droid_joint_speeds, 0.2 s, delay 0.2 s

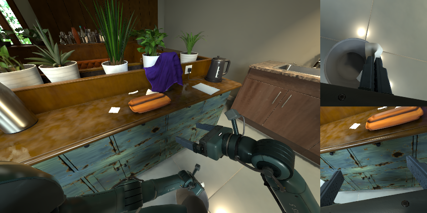R joints 23 27 -29 138 -133 68 9, 400 -14 981, 50 77 -39, 81 -58 -9, 110. L joints 28 -11 -63 35 -143 25 -5, 425 -140 514, 29 -50 -81, -71 -68 17, 2. Torso joints 338. Head 15 35. Camera 114 23 1283, 79 21 -57, 26 -97 0

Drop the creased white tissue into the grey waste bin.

[0.00, 0.00, 0.00, 0.00, 0.00, 0.00, 0.00, 0.00, 0.00, 0.01, 0.00, 0.02, -0.01, 0.01, 0.01, 1.00, -0.093, 0.00, 0.00]
